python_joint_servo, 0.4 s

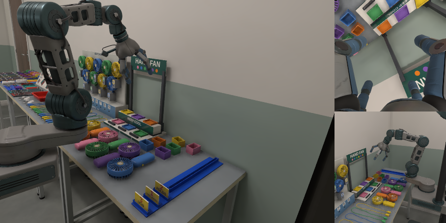R joints 11 -40 -24 109 30 62 -15, 557 38 352, 54 2 -84, 82 22 53, 129, tips 0 -73 158, 75 0 158, 0 75 158, -74 0 158. Torso joints 546. Base. Camera -7 -760 464, 67 68 -30, 73 -68 7
arm.servo_j([0.192, -0.695, -0.413, 1.900, 0.526, 1.074, -0.261])
arm.gripper.move(0.129)
arm.move_thumb(0.000, -0.073, 0.158)
arm.move_index(0.075, 0.000, 0.158)
arm.move_middle(0.000, 0.075, 0.158)
arm.move_ring(-0.074, 0.000, 0.158)
torso.move(0.546)
base.move(0.000, 0.000, 0.000)

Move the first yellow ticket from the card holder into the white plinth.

arm.servo_j([0.569, -0.777, -0.513, 2.112, 0.154, 1.112, -0.319])
arm.gripper.move(0.096)
arm.move_thumb(0.000, -0.055, 0.158)
arm.move_index(0.058, 0.000, 0.158)
arm.move_middle(0.000, 0.057, 0.158)
arm.move_ring(-0.055, 0.000, 0.158)
